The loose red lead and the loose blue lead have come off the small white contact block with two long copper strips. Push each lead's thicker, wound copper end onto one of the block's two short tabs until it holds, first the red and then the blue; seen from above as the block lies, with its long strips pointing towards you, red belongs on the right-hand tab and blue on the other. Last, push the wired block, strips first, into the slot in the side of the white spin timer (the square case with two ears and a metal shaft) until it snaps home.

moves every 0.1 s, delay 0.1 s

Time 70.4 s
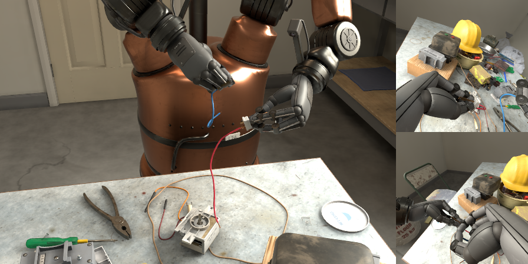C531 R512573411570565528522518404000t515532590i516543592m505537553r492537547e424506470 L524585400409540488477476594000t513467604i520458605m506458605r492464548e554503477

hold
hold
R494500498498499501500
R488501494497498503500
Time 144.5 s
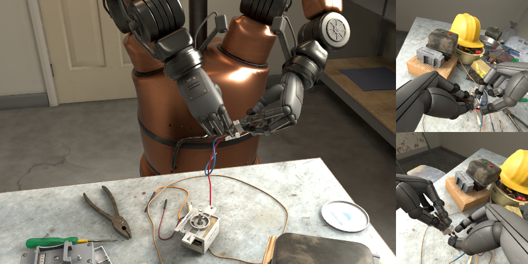C531 R511588399545585528519522404004t513527605i513551606m505537563r492534556e443505462 L520586400414551491476475594000t512467605i520458606m505457605r492464548e552502479

hold
hold
hold
hold
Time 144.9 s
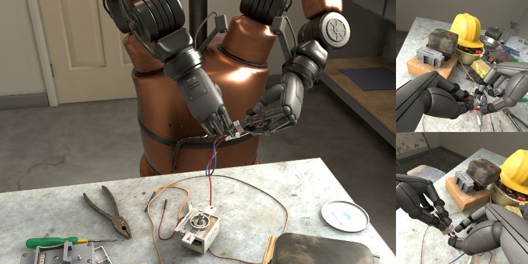C531 R511588399545585528519522404004t513527605i513551606m505537563r492534556e443505462 L520586400414551491476475594000t512466605i519457606m505457605r492464548e552502479

hold
R501500501
R501501501
hold
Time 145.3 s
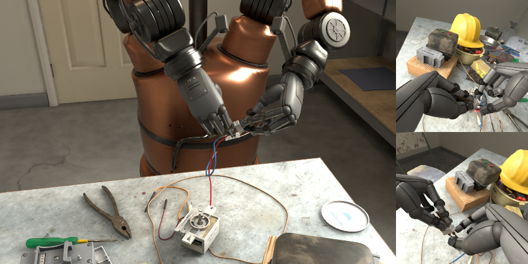C531 R511588399545585528519522404004t513527605i513551606m505537563r492534556e443505462 L520586400414551491476475594000t512466605i519457606m505457605r492464548e552502479

R500500501500499500500
hold
hold
Rt500506500i501495500
hold
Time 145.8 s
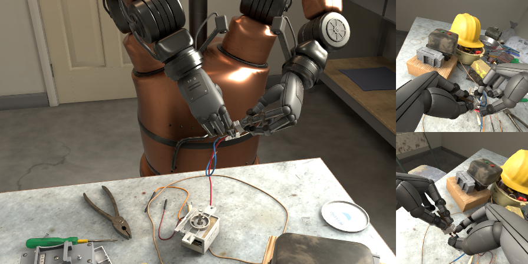C531 R511588399545585529520522404004t513527605i513551606m505537563r492534556e443505461 L520586400414551491476475594000t512466605i520457606m505457605r492464548e552502479

Rt500506500i501494500
Rt500506499i500494499
Rt500506498i500494498m500500499r500500499
Rt501515494i502485494m500500497r500500498
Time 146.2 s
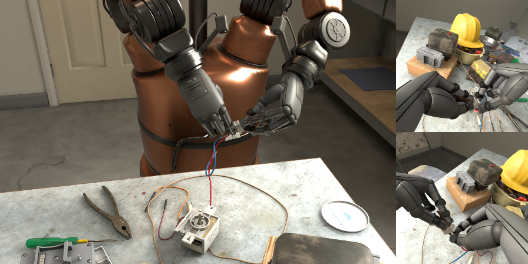C531 R511588399545585529520522404000t513533605i514546606m505537563r492534556e443505461 L520586400414551491476475594000t512466605i519457606m505457605r492464548e552502479

Rt503523489i505478488r500500497
Rt503524488i505476487m500500497
Rt502521490i504479489m500500497r500500498
Rt502513495i503486494r500500498
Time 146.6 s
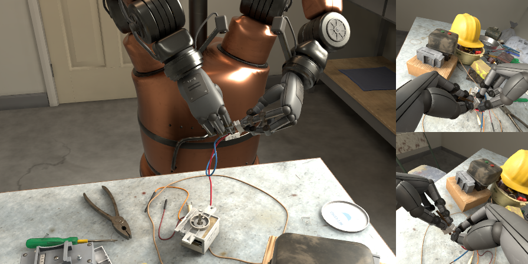C531 R511589399545585529520522404000t513536604i514544605m505537560r492534553e443505461 L520586400414551491476475594000t512466605i519457606m505457605r492464548e552502479

Rt501510496i502489496m500500497r500500498
Rr500500498
Rm500500497r500500498
Rt501511496r500500498
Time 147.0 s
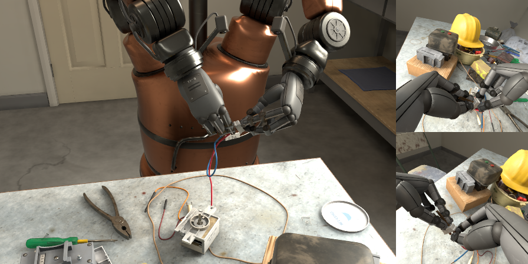C531 R511589399545585529520522404000t513535604i514545606m505537556r492534551e443505461 L520586400414551491476475594000t512466605i520457606m505457605r492464548e552502479

hold
Rm500500498r500501498
hold
hold
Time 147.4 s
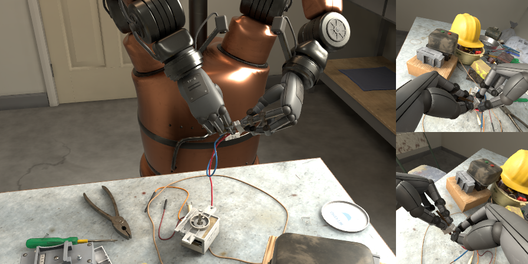C531 R511589399545585529520522404000t513535604i514545606m505537554r492535548e443505461 L520586400414551491476475594000t512466605i520457606m505457605r492464548e552502479

hold
Rm500501499r500501499
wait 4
L498500500
L497501500
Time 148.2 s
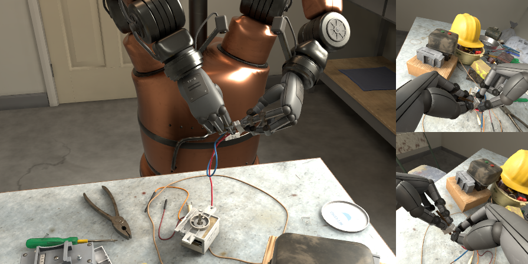C531 R511589399545585529520522404000t513535604i514545606m505538553r492536547e443505461 L520586399414551491476475594000t512466605i520457606m505457605r492464548e552502479

L496501500
Rt502512495i502486494 L496501500i500502499
Rt503515494i503484493 L496502500t502491497i500503499
Rt503517493i503482492 L496502500t502490496m500504498
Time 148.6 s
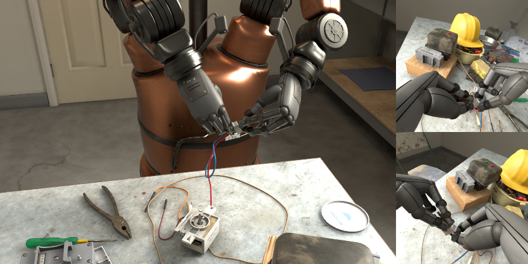C531 R511589399545585529520522404000t511535604i514545606m505538553r492536547e443505461 L519587399414551491475475594000t512466605i520458606m505458605r492464548e552502478

Rt504519491i504480490 L496501500t502489496r500500499
Rt505521490i505477488
Rt506523488i505475486
Rt506523489
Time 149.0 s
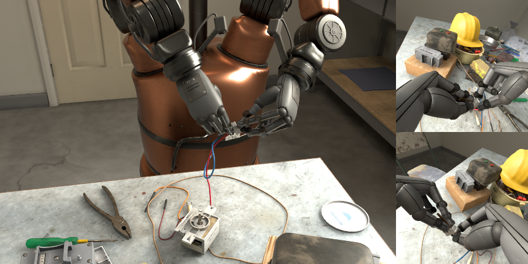C531 R510589399545585529520522404000t510536604i514545605m505538553r492536547e443505461 L519587399414551491475475594000t513466604i520458605m505458604r492464547e551502478

hold
hold
hold
hold
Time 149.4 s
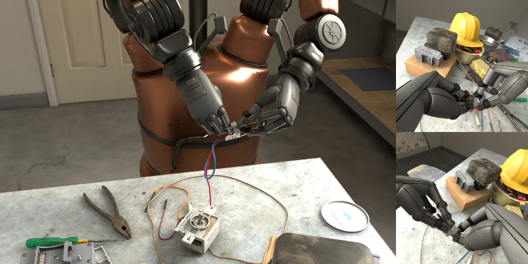C531 R510589399545585529520522404000t509536604i514545605m505538553r492536547e443505461 L519587399414551491475475594000t513467604i520458605m505458604r492464547e551502478

hold
hold
hold
hold
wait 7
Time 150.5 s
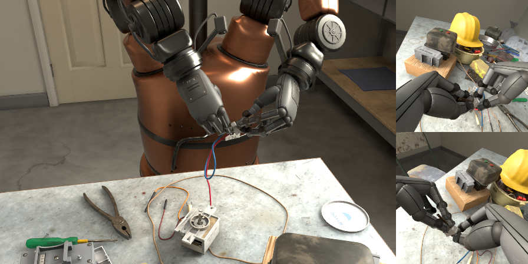C531 R510589399545585529520522404000t509536604i514545605m505538553r492536547e443505461 L519587399414551491475475594000t513467604i520458605m505458604r492464547e551502478

hold
hold
hold
hold
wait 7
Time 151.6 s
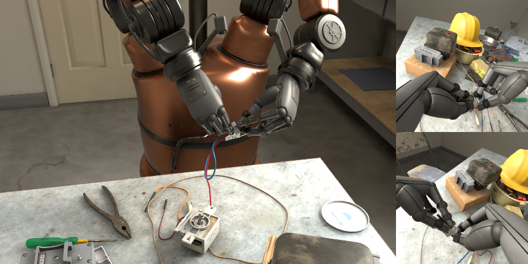C531 R511589399545585529520522404000t508536603i514545605m505538553r492536547e443505461 L519587399414551491476475594000t513467604i520458605m505458604r492464547e551502478

hold
hold
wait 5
Rt509523489i505476487
Lt502488496m500502499
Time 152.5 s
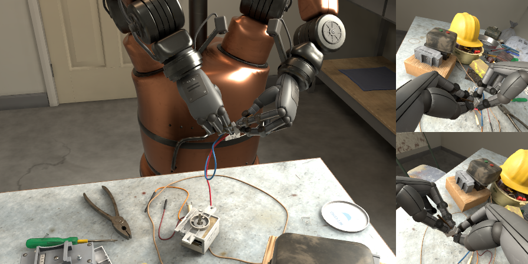C531 R511589399545585529520522404000t508537603i514545605m505538553r492536547e443505461 L518587399414551491476475594000t513467605i520458605m505459604r492464547e551502478

hold
hold
hold
hold
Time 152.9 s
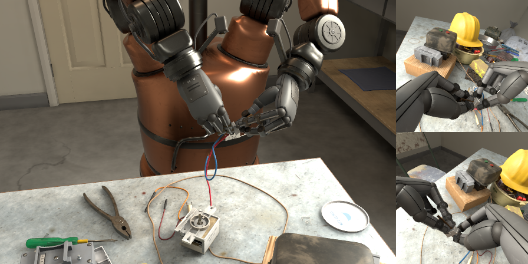C531 R511589399545585529520522404000t508537603i514545605m505538553r492536547e443505461 L518587399414551491476475594000t513467605i520458605m505459604r492464547e551502478

hold
hold
hold
Rt506516493i503483492
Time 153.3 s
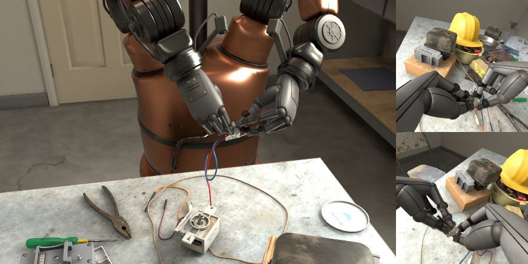C531 R511589399545585529520522404000t508537603i514545605m505538553r492536547e443505461 L518587399414551491476475594000t513467605i520458605m505459604r492464547e551502478

Rt502505498i501495498
Rt500499500i500501500
Rt500496500i499504500
Rt501494500i499505500
Rt503487500i499510499m500501503r500499504
